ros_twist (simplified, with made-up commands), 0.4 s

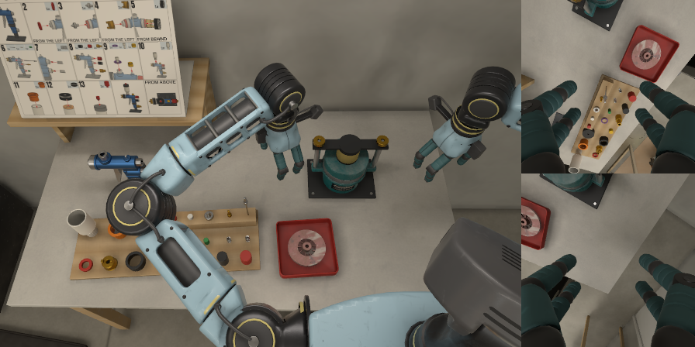R 434 -141 292, 2 0 -100, 47 -88 0, 69, tips 19 -43 131, 19 43 131, -19 42 131, -19 -43 131. L 450 199 292, 2 0 -100, -90 -43 -1, 69, tips 19 43 131, 19 -43 131, -19 -42 131, -19 42 131. Base. Camera -10 200 1032, 49 5 -87, 2 -100 -4

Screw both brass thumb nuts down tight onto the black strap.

right_twist: {linear: {x: -0.002, y: -0.001, z: -0.001}, angular: {x: 0.00, y: 0.00, z: 0.01}}
right_gripper: {position: 0.069}
right_thumb: {thumb_x: 0.000, thumb_y: 0.000, thumb_z: 0.000}
right_index: {index_x: 0.000, index_y: 0.000, index_z: 0.000}
right_middle: {middle_x: 0.000, middle_y: 0.000, middle_z: 0.000}
right_ring: {ring_x: 0.000, ring_y: 0.000, ring_z: 0.000}
left_twist: {linear: {x: 0.000, y: 0.003, z: 0.000}, angular: {x: 0.00, y: 0.00, z: 0.00}}
left_gripper: {position: 0.070}
left_thumb: {thumb_x: 0.000, thumb_y: 0.000, thumb_z: 0.000}
left_index: {index_x: 0.000, index_y: 0.000, index_z: 0.000}
left_middle: {middle_x: 0.000, middle_y: 0.000, middle_z: 0.000}
left_ring: {ring_x: 0.000, ring_y: 0.003, ring_z: 0.000}
cmd_vel: {linear: {x: 0.000, y: 0.000}, angular: {z: 0.000}}
